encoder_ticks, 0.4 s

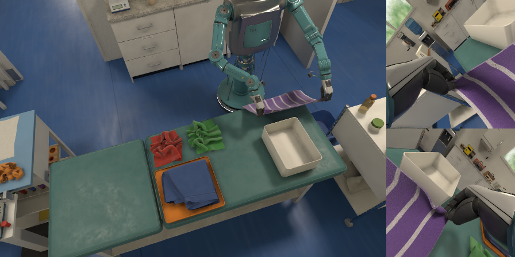R joints 69 30 -71 71 33 -52 50, 676 -203 845, 12 0 -99, 99 1 12, 1, tips 14 41 123, 21 56 125, 3 58 126. L joints 60 22 -43 59 27 -53 27, 706 238 846, 12 0 -99, -99 0 -12, 0, tips 15 -44 123, 21 -52 126, 4 -51 124. Torso joints 290. Base. Camera 1551 -802 2253, -54 10 -84, 28 96 -7
2833,2390,1235,2854,2425,1455,2619,1,14,41,123,21,56,125,3,58,126,2734,2294,1555,2715,2356,1447,2350,0,15,-44,123,21,-52,126,4,-51,124,290,0,0,2048

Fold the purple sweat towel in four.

2830,2378,1236,2832,2404,1474,2625,0,19,68,110,20,36,115,4,46,120,2752,2270,1554,2654,2353,1486,2335,0,19,-70,109,20,-32,115,5,-44,120,290,0,0,2048
